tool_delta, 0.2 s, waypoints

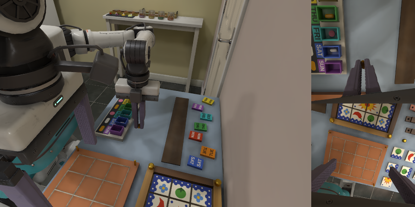R -134 281 168, 0 100 0, -14 0 -99, 128. L -45 447 448, 0 100 -5, 99 -1 -10, 9. Base. Camera 504, 2 62 78, 100 -3 0

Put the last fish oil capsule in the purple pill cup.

R500500500500500500500 L495451502502497510499 B500500500
